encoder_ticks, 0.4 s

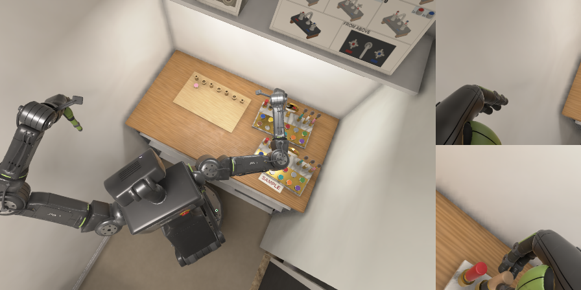R joints 121 116 -110 86 60 -63 27, 260 -744 108, 0 0 -100, 60 -80 0, 10, tips 15 35 124, 23 60 125, 6 60 125, -10 42 56, -22 42 51. L joints -34 147 91 88 106 -101 57, 400 128 535, 0 0 -100, -100 0 0, 96, tips 15 12 123, 21 -106 124, 4 -106 125, -13 -107 122, -28 -104 102. Torso joints 446. Base. Camera -180 -152 1304, 28 -15 -95, -48 -88 0
3422,3371,792,3029,2732,1331,2360,10,15,35,124,23,60,125,6,60,125,-10,42,56,-22,42,51,1660,3720,3082,3047,3252,896,2692,96,15,12,123,21,-106,124,4,-106,125,-13,-107,122,-28,-104,102,446,0,0,2048

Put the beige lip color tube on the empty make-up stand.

3422,3372,782,3024,2735,1344,2360,0,16,52,118,22,52,122,6,51,121,-10,43,56,-21,42,51,1660,3720,3082,3047,3252,896,2692,96,15,12,123,21,-106,124,4,-106,125,-13,-107,122,-28,-104,102,446,0,0,2048
